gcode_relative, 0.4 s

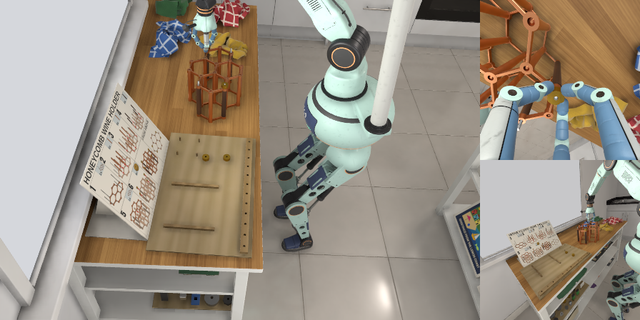R 425 -313 167, 0 -1 -100, 2 -100 1, 16, tips 0 -19 145, 9 5 143, -14 13 145. Base. Camera 570 1184 1189, -14 -65 -75, -99 15 6

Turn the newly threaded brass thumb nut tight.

G91 G1 X-0.1 Y-0.5 Z1.0 A0.0 B0.0 C0.0 S25.7
M100 (thumb) 0.0 -24.6 10.2
M100 (index) 16.2 2.2 5.5
M100 (middle) -18.5 30.9 15.3
